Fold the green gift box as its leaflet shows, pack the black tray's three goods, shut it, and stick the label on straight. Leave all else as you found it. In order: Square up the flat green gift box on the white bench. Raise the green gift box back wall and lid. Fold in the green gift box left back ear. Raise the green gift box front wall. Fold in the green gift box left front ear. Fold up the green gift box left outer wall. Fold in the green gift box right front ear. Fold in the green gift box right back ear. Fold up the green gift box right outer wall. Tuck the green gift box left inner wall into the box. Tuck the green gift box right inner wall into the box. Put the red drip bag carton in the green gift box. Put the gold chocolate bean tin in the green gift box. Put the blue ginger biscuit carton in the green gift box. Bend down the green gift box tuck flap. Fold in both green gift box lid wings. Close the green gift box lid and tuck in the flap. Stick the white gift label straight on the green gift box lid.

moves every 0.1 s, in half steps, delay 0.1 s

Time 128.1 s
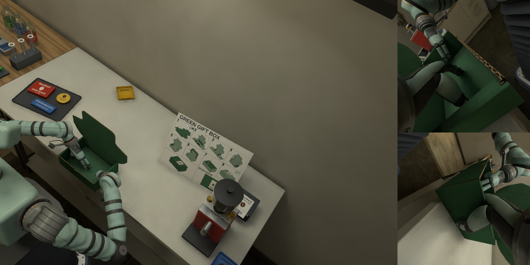C550 R456859449524591534419500558006t510529603i517548603m504548605e483832354 L420860469502600499417502556081t513509602i518411604m505410605e330828484

Rt500499500i500502500m500502500
R504520501t500498500i500503500m500503500 Lm500509502
Ri500502500
Ri500500501
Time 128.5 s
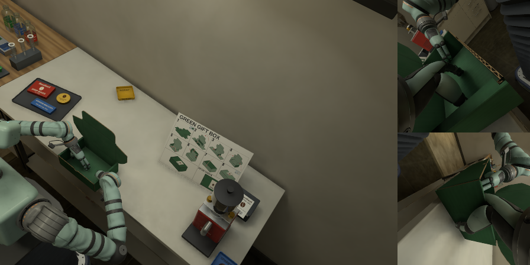C550 R455859449524591533419500558011t509526603i517550603m504550604e483832355 L420860469503600499417503556081t513509602i518411604m506411605e330828484

Ri500499500 Lt504498501m499508502
hold
R506520502
R506522502t501499500i500502500m500503500 Lm499507503
Rt502499500i500503501 Lm498506503
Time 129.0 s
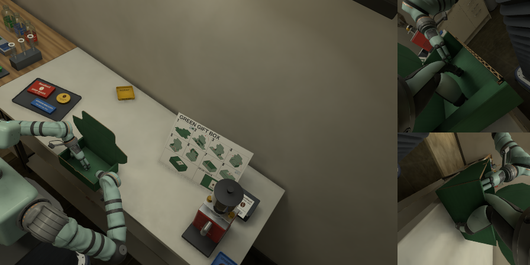C550 R455859449524591533419500558012t509526603i517550603m504552604e483832355 L420860469503600499417503556081t512508602i518411604m505412605e330828484

hold
R506522502t502499501i501503501m500502501
Rt501499501i501503501 Lm498506502
Rt501499501 Lt505499500
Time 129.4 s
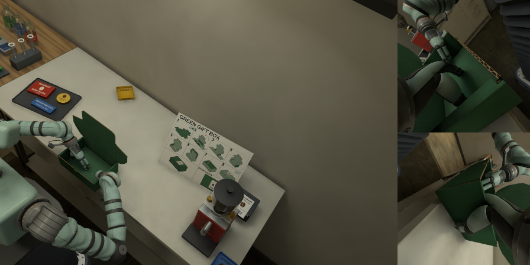C550 R455859449524591533419500558018t512524604i518554605m504555605e483832355 L420860469503600499418503557081t512508603i518411604m504412606e330828484

Ri500502501
Rt501499500 Lm498505501
hold
Lt506499500
hold
Lm497504502
hold
hold
Lt506499501
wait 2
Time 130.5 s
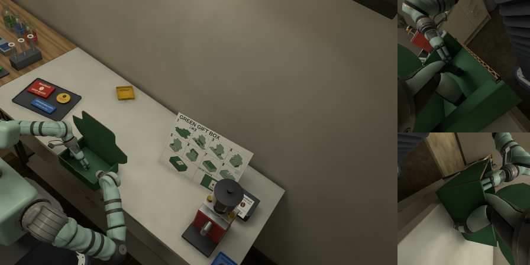C550 R455859449524591533419500559019t513523604i518555606m504555605e483832355 L420860468503600499418503557081t514508603i518411604m504412606e330828484

Lm497503501
Rt500499500i500501500m500501500
R506514500t500495501i500507500m500506500 Lm497502501
R506504500
R506494502t500496500i500505500 L508508507504498501500t504499500
R506480502i500501500 L522492511509500498500
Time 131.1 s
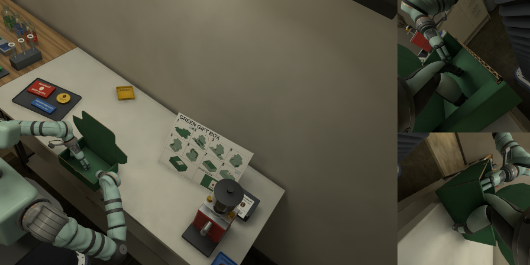C550 R456858449525591533419501558029t512519605i518561606m504560605e484831355 L420860469503600500418502557081t516508603i518411604m503411605e330828485

R500460494 L544486515519502493500m497502501
R492440483502498501500e517478499 L563486519527506485500t497502501m500499500e550504492
R489418474500494500500e529462502 L564486517528508483500t496503501m502498499
R492400471500490500500e544442507 L554490514523508484500t496503500m502497499
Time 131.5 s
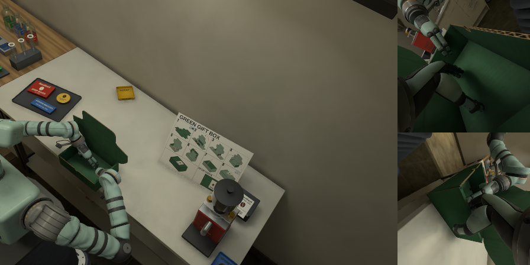C550 R455846447524591535418500557030t512518604i518561606m504561605e488826355 L433858474511598515420500561081t515509604i518411604m502412606e340828484

R524408482498478499500e550426506 L542494512520506487500m502498499
R565426498494462498500e547422510 L533496510515504492500
R593440511492452500500e536430519 L524496511508502494500
R604454516492448500500e526442533 L514498515
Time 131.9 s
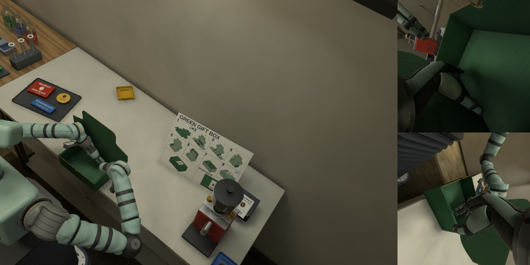C550 R467829446516592537406503534030t512518604i518561606m504561605e498810357 L441857477519595525423498563081t513511603i518411604m503410605e345828483

R591464516496454501500 L511498518
R569472512496464499500 L513498520
R542482506497478497500 L517498526
R514492502498492499500 L523498534500502500500
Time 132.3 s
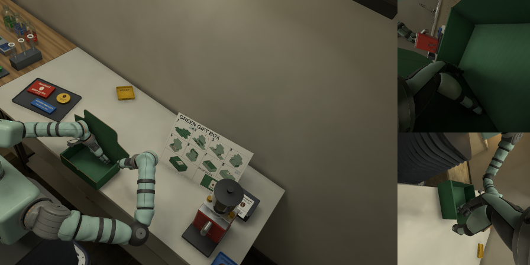C550 R483823448506593537400503507030t512518604i518561606m504561605e501801364 L445857482519595526423498563081t514511603i518411604m504410605e349827483

L527498541
L531496544
L529498542
L528498540502502499500
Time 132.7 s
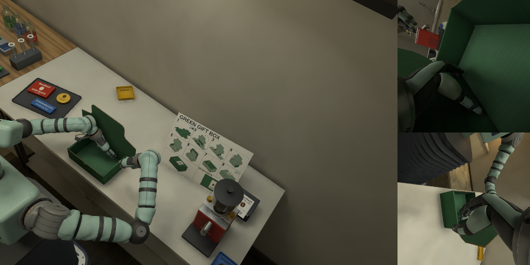C550 R483823449505593537400503506030t512518604i518561606m504561605e501801365 L452858491519595525423498564081t513511603i518411604m504410605e356822484

L523498536
L517496528
L505492510
L490488491t499500500
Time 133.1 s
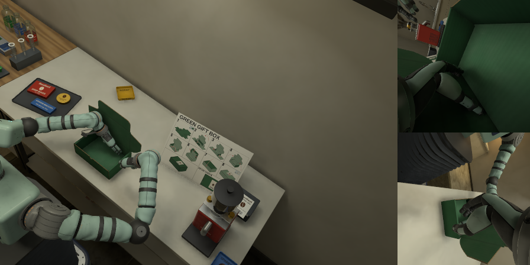C550 R483823449505593537400503507030t512518604i518561606m504561605e501801365 L456857497520595526424498565081t513511603i518411604m504410605e361819484

L456474485485492510500
L420458489462484522500
L428442496465486519500
L465430498485494510500
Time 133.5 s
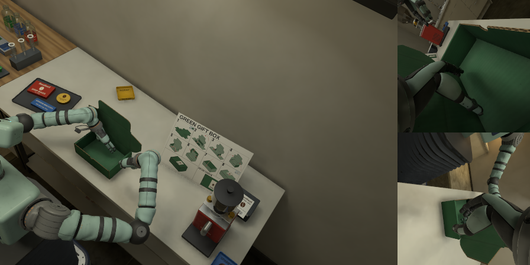C550 R483823449505593537400503507030t512518604i518561606m504561605e501801365 L444849494508599509419501559081t513511603i518411604m504410605e353816490

L473424507494486505500
L456420514495468503500
L429440523493450502500
L409470532491438502500e402500513
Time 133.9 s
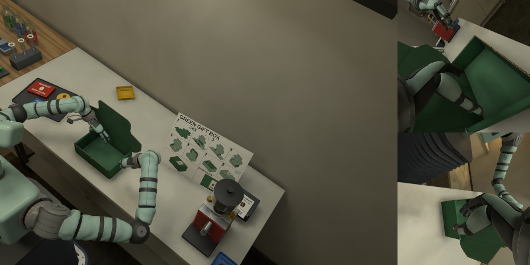C550 R483823448505593537400503507030t512518604i518561606m504561605e501801365 L434834497504600507408501538081t512511603i518411604m504410605e342810496

L401488538491432502500
L401494540493430502500
L400496548493434502500
L400498558493438502500
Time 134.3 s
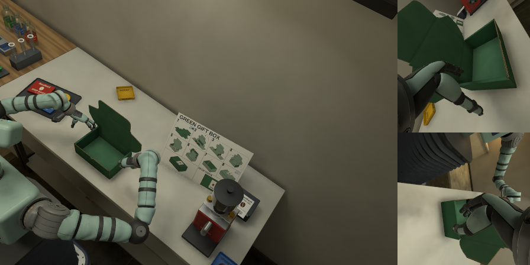C550 R483823449505593537400503507030t512518604i518561606m504561605e501801365 L413833506501600502401501488081t512511603i518411604m504410605e319808496

L403502567495444503500e419486484
L411506576498452501500
L415510583499458502500
L420512587499464502500
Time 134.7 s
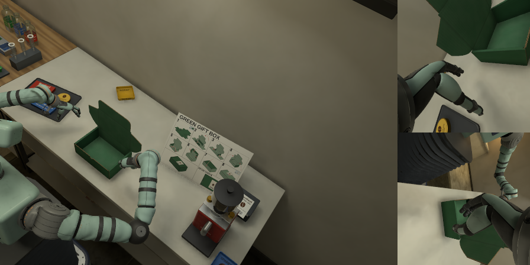C550 R483823449505593537400503507030t512518604i518561606m504561605e501801365 L393834523500600500413500452081t512511603i518411604m504410605e303805492

L422512588500468500500
L422512589502468501500
L422512588502468501500e482500491
L422512588502468501500
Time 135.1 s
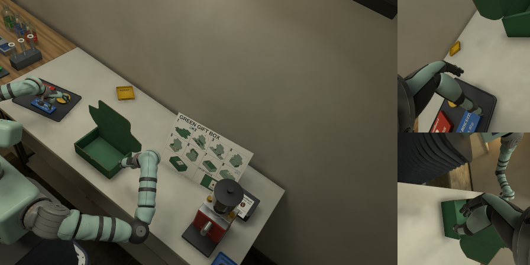C550 R483823449505593537400503507030t512518604i518561606m504561605e501801365 L375837543500600499427500432081t512511603i518411604m504410605e295803489

L424512588502468501500
L424512588501468502500
L422512588501468502500
L422512588502468501500
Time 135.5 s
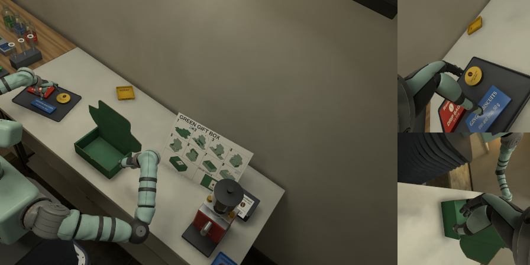C550 R483823449505593537400503507030t512518604i518561606m504561605e501801365 L358840563500600499446499416081t512511603i518411604m504410605e295802490

L428510583502468501500
L434510576502472501500
L448508562502478501500
L462506545501482502500
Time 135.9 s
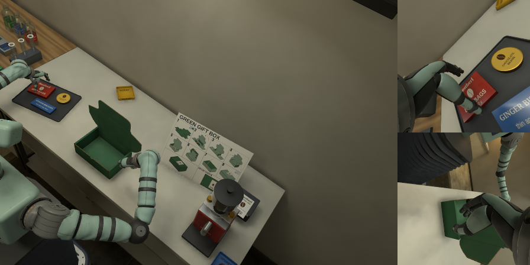C550 R483823449505593537400503507030t512518604i518561606m504561605e501801365 L343843580501600499465500406081t512511603i518411604m504410605e301801493

L478502525501490502500
hold
hold
hold
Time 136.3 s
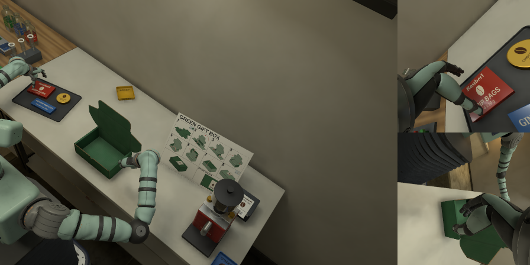C550 R483823449505593537400503507030t512518604i518561606m504561605e501801365 L340844583500600500469500405081t512511603i518411604m504410605e303801494

hold
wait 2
R501498496
R502498494 L501494498
hold
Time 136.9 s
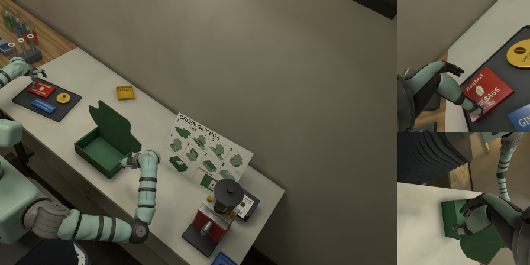C550 R483823448505593537400503507030t512518604i518561606m504561605e501801364 L341844583499600500469500405081t512511603i518411604m504410605e303801494

L501496496
hold
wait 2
Lt500502499i500496498m500499499
Lt500509495i500489494m500493496
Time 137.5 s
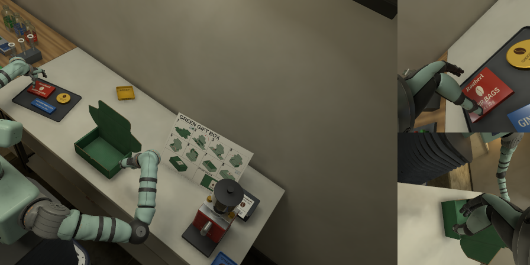C550 R483823448505593537400503507030t512518604i518561606m504561605e501801364 L341844583499600500469500405081t513511603i518411604m504410605e303801494

Lt499515492i500483489m500487492
Lt498517488i500485489m500485490
Lt501513490i500488490m500486489
Lm500490493
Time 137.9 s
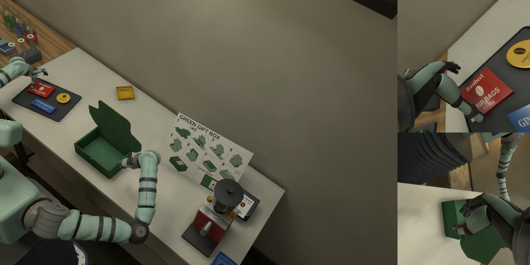C550 R483823448505593537400503507030t512518604i518561606m504561605e501801364 L341844583499600500469500405081t511527594i518395594m504397596e303801494

hold
Lt500501498
L501498498t500498502i500502503m500503503
L499514498t500496504i500505505m500506505
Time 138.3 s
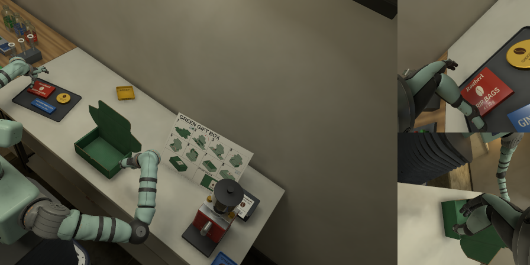C550 R483823448505593537400503507030t512518604i518561606m504561605e501801364 L341844583499600500469500405081t513531590i518390590m504390592e303801494

L499530496501498498500t500496504i500505504m500506504
L501540496t500497503i500507505m500506504
L501542498t500498502
L501538498t500498501i500503502
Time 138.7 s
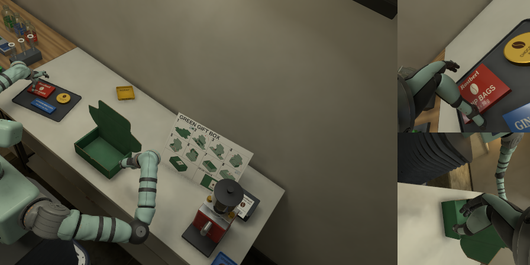C550 R483823448505593537400503507030t512518604i518561606m504561605e501801364 L341851583500600500469500405081t513527594i518396595m504396597e304804493

L499530498t500498501
L499522496t500499500i500502501m500501501
L501514496t500493504i500506503m500504501
L499506498t500499501i500501500m500501500
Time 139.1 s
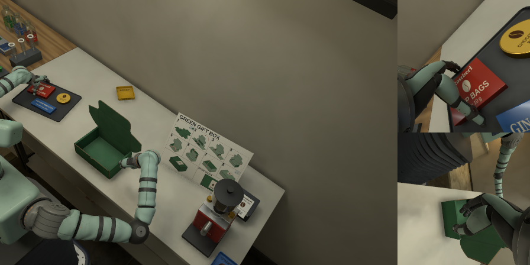C550 R483823448505593537400503507030t512518604i518561606m504561605e501801364 L341859583500600500469500405081t513524595i518400597m504399598e307807493

Li500498499m500499499
Lt500502499
hold
hold
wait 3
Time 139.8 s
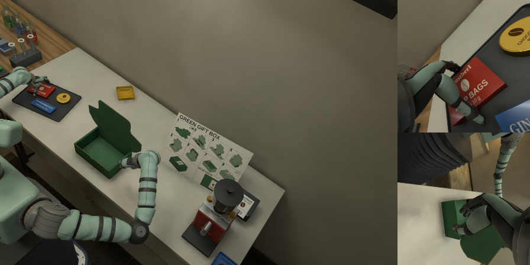C550 R483823448505593537400503507030t512518604i518561606m504561605e501801364 L341859583500600500469500405081t513523596i518398597m504398597e307808493

hold
Lt500495503i500505503m500504503
hold
Li500505503m500504503
Li500504503m500504503
Lt500498501i500503502m500505503
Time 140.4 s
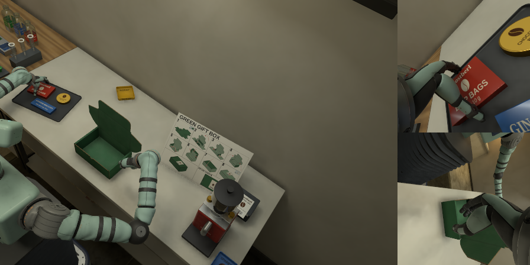C550 R483823448505593537400503507030t512518604i518561606m504561605e501801364 L341859583500600500469500405081t513519599i518404600m504403601e307807493

Lt500498501i500504503m500505503
Lt500498501i500505503m500505503
Lt500498501i500506503m500505502
Lt500497502i500507503m500505502
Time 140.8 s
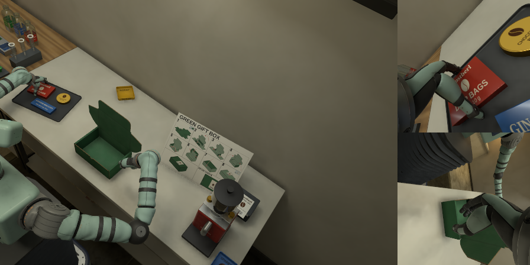C550 R483823448505593537400503507030t512518604i518561606m504561605e501801364 L341859583500600500469500405081t513516600i518409603m504409604e307807493

Lt500497502i500502501m500505501
Lt500499500m500504500
L499496496m500505500
Lt500500499m500505500
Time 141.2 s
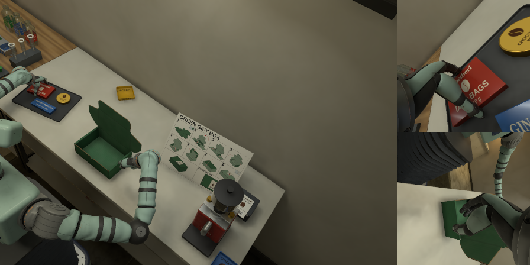C550 R483823448505593537400503507030t512518604i518561606m504561605e501801364 L341859583500600500469500405081t513516601i518410604m504413605e307807493

L499496498t500497501i500502501m500501500
Lt500493503i500505502
Lt500488504i500507502m500502500
Lt500488503i500507502m500504500
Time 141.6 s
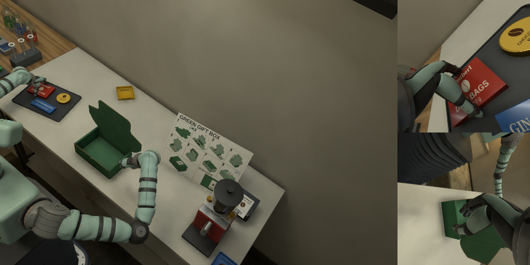C550 R483823448505593537400503507030t512518604i518561606m504561605e501801364 L341859583500600500469500405081t513514601i518412604m504414605e306807493

hold
Lt499492502i500507502m500506501
hold
Lm500507501
hold
L499494498
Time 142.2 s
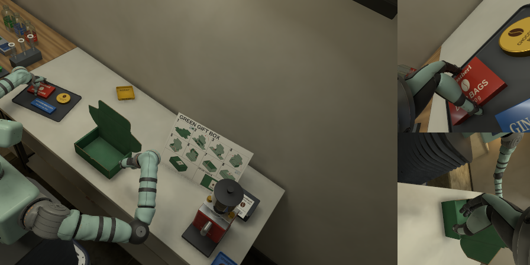C550 R483823448505593537400503507030t512518604i518561606m504561605e501801364 L341859583500600500470500405081t513512602i518411604m504414605e307807493

L499474498
L501448496
L508420488500502500500
L518406474500508500500
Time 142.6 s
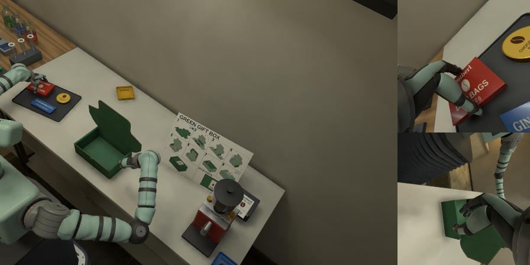C550 R483823448505593536400503507030t512518604i518561606m504561605e501801364 L341852583500600500469500405081t513512602i518412604m504414605e305805493

L540420449500518500500
L561444426500526500500
L572466413500530500500
L577482408498532499500
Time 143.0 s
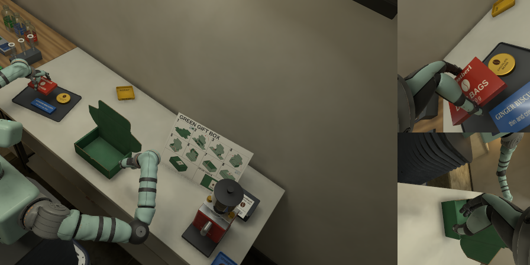C550 R483823448505593537400503507030t512518604i518561606m504561605e501801364 L353837568500600501453501412081t513512602i518412604m504414605e296800490

L578488406498534499500
L578490404499534498500
L578490404499534498500
L578490406498532499500
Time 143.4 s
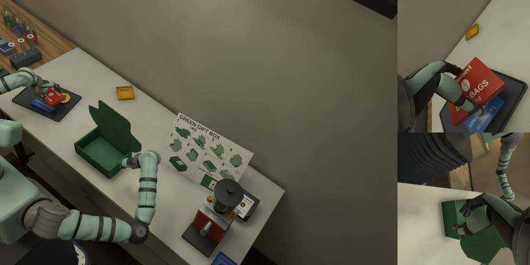C550 R483823448505593536400503507030t512518604i518561606m504561605e501801364 L370835549500600501433501426081t513512602i518412604m504414605e294801489

L578490406498532499500
L580488405498534499500
L580488405498534499500
L580488407498534499500e544522513
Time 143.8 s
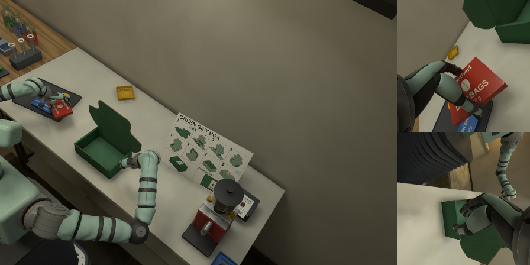C550 R483823448505593536400503507030t512518604i518561606m504561605e501801364 L387833529499600501417500444081t513512602i518412604m504414605e299803491

L579490409498536499500t499494501
L582490412499538498500
L587492417499542498500
L592494421498546499500
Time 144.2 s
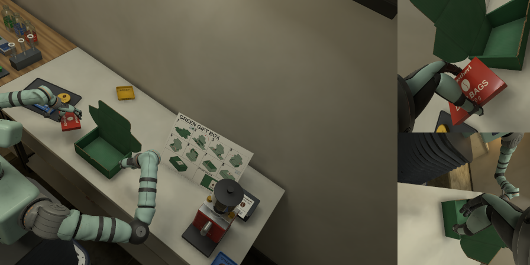C550 R483823448505593537400503507030t512518604i518561606m504561605e501801364 L405832510500600500405500470081t513511602i518412604m504414605e312807495

L597494426500550500500e599520512
L599496433500552500500
L602498438499554498500
L603498441499556498500
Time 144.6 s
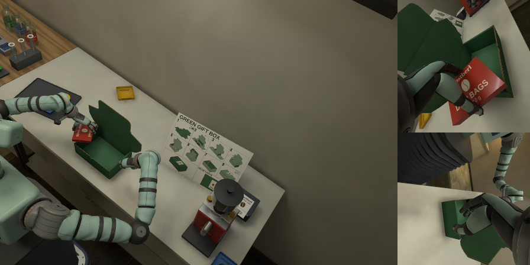C550 R483823448505593537400503507030t512518604i518561606m504561605e501801364 L427832495500600500400500509081t513512602i518412604m504414605e335809497

L602498443501558498500
L600500444501556498500e623494472
L590512449501550498500e611500462
L573528457501540498500
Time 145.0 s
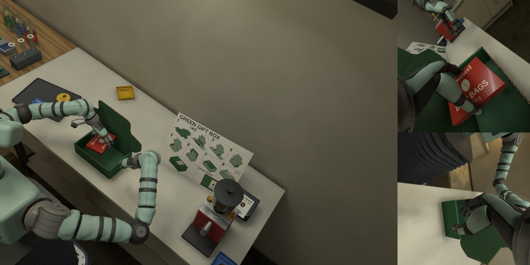C550 R483823448505593537400503507030t512518604i518561606m504561605e501801364 L449833483500600500413500549081t513512602i518412604m504414605e360808491

L541540475501524498500
L513542491
L498526499
L495506503500500500500
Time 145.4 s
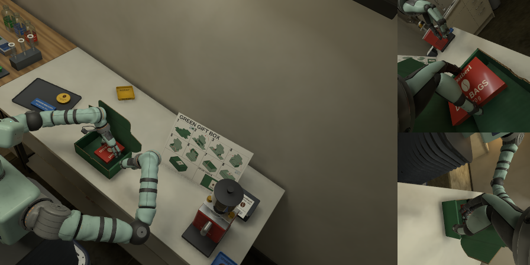C550 R483823448505593537400503507030t512518604i518561606m504561605e501801364 L455842480500600500419500558081t513512602i518412604m504414605e367811487

L496498501500500500500
hold
L498500499
L498518501
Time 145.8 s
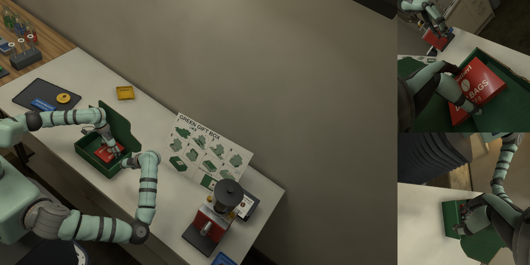C550 R483823448505593537400503507030t512518604i518561606m504561605e501801364 L455842480500600500419500558081t513512602i518412604m504414605e367811487

L498536501
L498546501
L498548499
L496544499
